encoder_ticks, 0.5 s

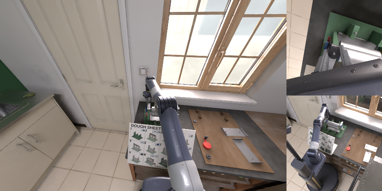R joints -15 70 22 0 88 -20, 704 178 201, 0 0 -100, 57 -82 0, 29. Torso joints 559. Base. Camera 28 163 798, 78 8 -61, 10 -99 0
1873,2845,2298,2051,3049,1825,29,559,0,0,2048

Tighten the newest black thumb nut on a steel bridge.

1874,2842,2306,2052,3044,2505,21,559,0,0,2048
